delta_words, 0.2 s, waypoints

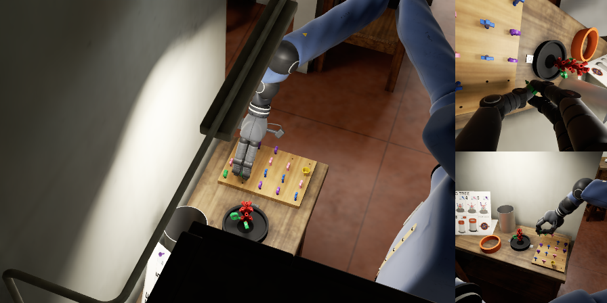R 67 1572 1208, -22 85 -47, -23 -52 -83, 0, tips 0 -5 174, 15 6 177, -15 3 176. Camera 1655, 1 78 63, 100 -2 0

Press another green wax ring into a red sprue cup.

R right 3 down 1 near 10 tipnear 4 cw 16 tipright 7 open 1t500522487i500480490m500484491
